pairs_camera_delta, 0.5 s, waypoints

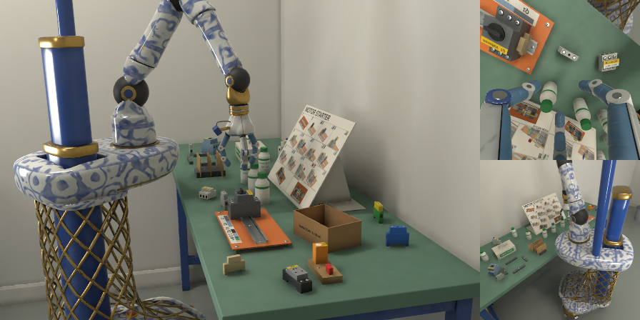R 4 7 1567, 5 97 25, -21 -24 95, 68, tips 0 -42 147, 36 21 147, -36 21 147. Base. Camera 516, -2 -97 -24

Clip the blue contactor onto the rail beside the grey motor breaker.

position x=+0 y=+0 z=+0 grip=+1 thumb thumb_x=+0 thumb_y=+0 thumb_z=+0 index index_x=+0 index_y=+0 index_z=+0 middle middle_x=+0 middle_y=+0 middle_z=+0 | base forward=+88 left=+96 turn_left=-0.1
